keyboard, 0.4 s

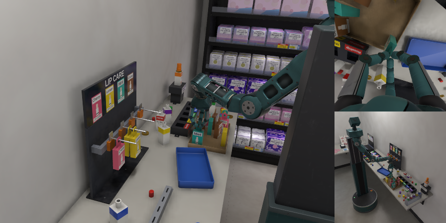R 180 585 1170, -1 100 0, -36 0 -93, 6, tips 0 -12 152, 9 5 153, -10 6 152. Base. Camera 708, 2 41 91, 100 -5 0

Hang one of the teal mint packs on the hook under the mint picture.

> x6 thumb 0 4 -2 index -5 -3 -3 middle 5 -3 -3
